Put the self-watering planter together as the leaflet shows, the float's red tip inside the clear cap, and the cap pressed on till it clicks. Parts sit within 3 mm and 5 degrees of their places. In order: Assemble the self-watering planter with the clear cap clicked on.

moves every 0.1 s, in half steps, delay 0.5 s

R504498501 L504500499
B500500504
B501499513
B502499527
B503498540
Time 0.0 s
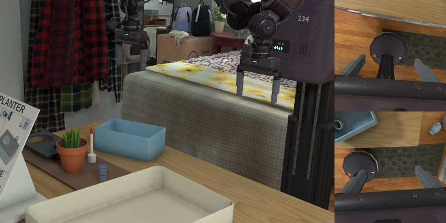C518 R467597677500600500425500567110e520507728 L567603607500600500425500566110e625485583

B504498551
B505498560
L502498502 B506498567
B506497571
B506497574
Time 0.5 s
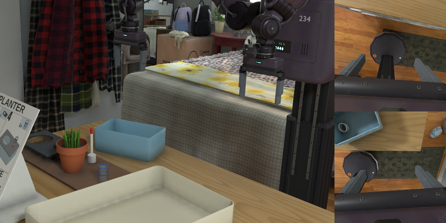C518 R466597666500600500421500561110e514507720 L571603603500600500420500561110e630485583

B506497574
B506498571
B505498565
B504498558
B504498548
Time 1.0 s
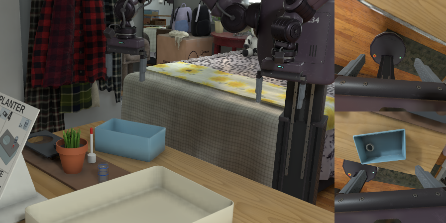C518 R467597624500600500408500539110e500507689 L585603591500600500408500538110e647485587

B503498537
B502499524
B501500512
hold
hold
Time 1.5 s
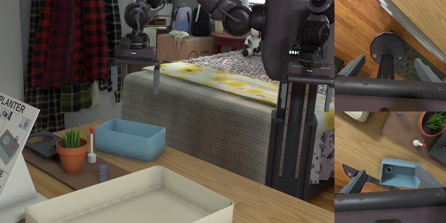C518 R479597586500600500401500514110e495507659 L601603583500600500401500514110e662485594

R502498502
hold
hold
hold
hold
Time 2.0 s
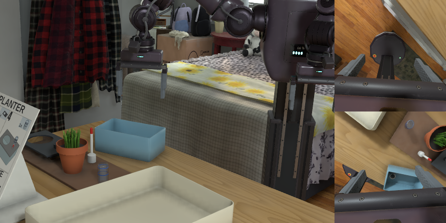C518 R481597581500600500401500511110e495507653 L603603582500600500401500511110e664485596

hold
R503506504e499508494 L502508502e498510498
R503522504e499524494 L502522502e498524498
R502538502e499538494 L502538502e497538496
R502544502e499544494 L502544502e495544497
R502540502e499542494 L502542502e498544498
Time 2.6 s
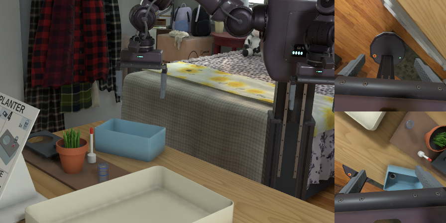C518 R481597581500600500401500511110e495507653 L603603582500600500401500511110e664485596

R503530504e501536496 L503532504e502538502
R503514504e501520496 L503516504e502522502
hold
hold
hold
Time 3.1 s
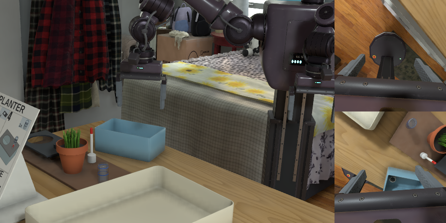C518 R481607581500600500401500511110e494517653 L603613582500600500401500511110e664495595

hold
R487502507500508500460
R470506514500516500460
R453508522500522500460
R444510526500528500500
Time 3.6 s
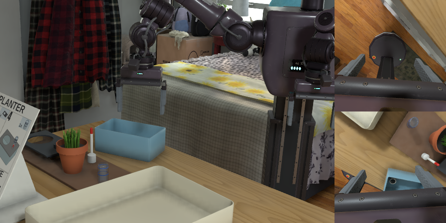C518 R481609581500600500401500511110e495519653 L603615582500600500401500511110e664497596

R438512525500532502460
R436514525500534502460
R436514527500532500463
R436512527498532500500
R438512527500532502500
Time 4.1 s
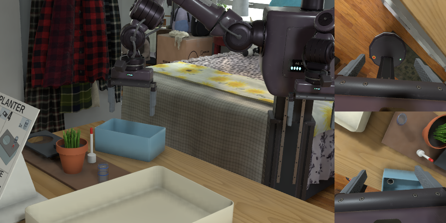C518 R471611585501600500404501527093e493521654 L603615582500600500401500511110e664497596

R444510526500530502500
R455508521500524502500
R470504514500516502500
R487502507
hold
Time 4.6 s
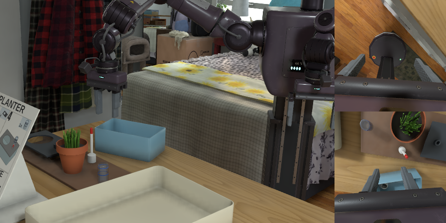C518 R451616591501600500419500558042e491526653 L603615582500600500401500511110e664497596

hold
hold
R503498504
hold
R502510500e498502492
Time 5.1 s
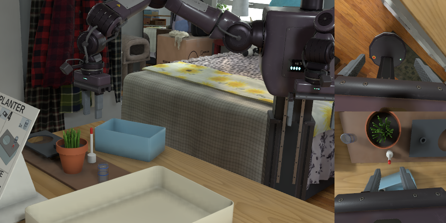C518 R445617593500600500425500566042e489528652 L603615582500600500401500511110e664497596

R499532496e491516487
R499550496e487526486
R500556498e485530489
R500552502e488528492
R502544502
R503530504
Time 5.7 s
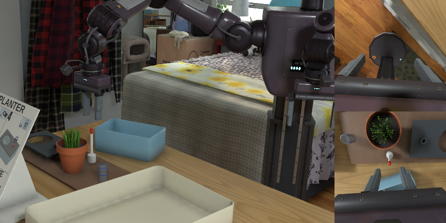C518 R445620593500600500425500566042e489529651 L603615582500600500401500511110e664497596

R505512503
hold
hold
hold
hold
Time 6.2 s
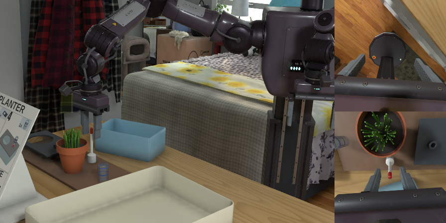C518 R444633592500600501425500566042e486536649 L603615582500600500401500511110e664497596

hold
R505496505
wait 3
R502498502500502500460
R502498502500502500460
R503498504498500500460
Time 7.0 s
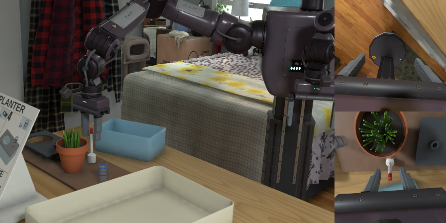C518 R445634593500600500425500566042e486536650 L603615582500600500401500511110e664497596

hold
R503496504500500500465
hold
hold
hold
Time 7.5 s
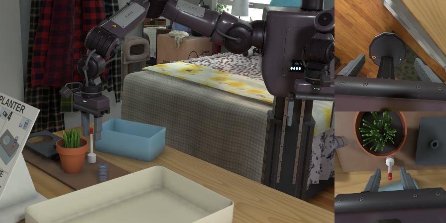C518 R445634593500600500425500566035e486536650 L603615582500600500401500511110e664497596

R505496503
R505476503
R503452504
R507426505
R516410509
R537418523e529446525
